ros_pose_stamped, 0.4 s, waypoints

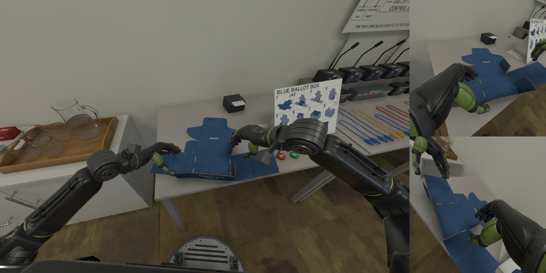R 417 -106 181, 13 10 -99, 77 62 16, 45, tips 15 17 124, 21 77 125, 4 77 125, -12 78 122, -28 79 110. L 390 135 131, 2 -70 -71, -100 -3 -1, 80, tips 15 1 124, 21 -94 125, 4 -94 125, -12 -95 122, -28 -96 107. Base. Head 3 46. Camera 102 5 572, 69 4 -72, 6 -100 0
right_pose: {position: {x: 0.4170, y: -0.1062, z: 0.1813}, orientation: {x: 0.428, y: 0.900, z: 0.075, w: 0.035}}
right_gripper: {position: 0.0447}
right_thumb: {thumb_x: 0.0151, thumb_y: 0.0170, thumb_z: 0.1241}
right_index: {index_x: 0.0210, index_y: 0.0765, index_z: 0.1254}
right_middle: {middle_x: 0.0041, middle_y: 0.0769, middle_z: 0.1250}
right_ring: {ring_x: -0.0124, ring_y: 0.0777, ring_z: 0.1218}
right_little: {little_x: -0.0277, little_y: 0.0794, little_z: 0.1095}
left_pose: {position: {x: 0.3905, y: 0.1355, z: 0.1311}, orientation: {x: 0.662, y: -0.646, z: 0.275, w: 0.263}}
left_gripper: {position: 0.0798}
left_thumb: {thumb_x: 0.0148, thumb_y: 0.0008, thumb_z: 0.1242}
left_index: {index_x: 0.0208, index_y: -0.0941, index_z: 0.1251}
left_middle: {middle_x: 0.0037, middle_y: -0.0939, middle_z: 0.1250}
left_ring: {ring_x: -0.0123, ring_y: -0.0949, ring_z: 0.1216}
left_little: {little_x: -0.0279, little_y: -0.0959, little_z: 0.1067}
base: {forward: 0.0000, left: 0.0000, turn_left: 0.000}
head: {pan: 0.060, tilt: 0.804}

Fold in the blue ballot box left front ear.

right_pose: {position: {x: 0.3709, y: -0.0196, z: 0.1324}, orientation: {x: 0.586, y: 0.808, z: 0.047, w: 0.033}}
right_gripper: {position: 0.0445}
right_thumb: {thumb_x: 0.0151, thumb_y: 0.0180, thumb_z: 0.1241}
right_index: {index_x: 0.0210, index_y: 0.0755, index_z: 0.1254}
right_middle: {middle_x: 0.0041, middle_y: 0.0767, middle_z: 0.1251}
right_ring: {ring_x: -0.0124, ring_y: 0.0767, ring_z: 0.1218}
right_little: {little_x: -0.0277, little_y: 0.0793, little_z: 0.1095}
left_pose: {position: {x: 0.3647, y: 0.1849, z: 0.1137}, orientation: {x: 0.607, y: -0.589, z: 0.385, w: 0.369}}
left_thumb: {thumb_x: 0.0148, thumb_y: 0.0003, thumb_z: 0.1240}
left_index: {index_x: 0.0207, index_y: -0.0944, index_z: 0.1250}
left_middle: {middle_x: 0.0037, middle_y: -0.0941, middle_z: 0.1250}
left_ring: {ring_x: -0.0123, ring_y: -0.0951, ring_z: 0.1216}
left_little: {little_x: -0.0273, little_y: -0.0960, little_z: 0.1063}
base: {forward: 0.0001, left: -0.0002, turn_left: 0.000}
